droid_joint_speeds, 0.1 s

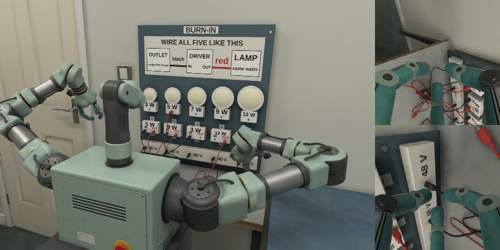R joints 108 57 -100 123 -144 77 83, 575 -242 119, 73 10 -68, -62 52 -59, 20, tips 0 -17 145, 16 9 146, -16 9 146. L joints 138 72 -100 106 -122 113 19, 469 421 275, 55 0 -83, 77 37 51, 24, tips 0 20 146, 17 -10 147, -17 -10 147. Torso joints 195. Base. Camera -505 -367 583, 91 32 -28, 34 -94 2

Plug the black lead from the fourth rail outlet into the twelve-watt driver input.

[0.46, -0.48, -0.28, -0.04, 0.19, 1.12, 0.40, 0.84, 0.000, 0.000, 0.000, 0.000, 0.000, 0.000, 0.000, 0.000, 0.000, -0.02, 0.02, 0.00, 0.03, 0.00, -0.03, 0.02, 0.83, 0.000, 0.000, 0.000, 0.000, 0.000, 0.000, 0.000, 0.000, 0.000, 0.012, 0.000, 0.000, 0.00]
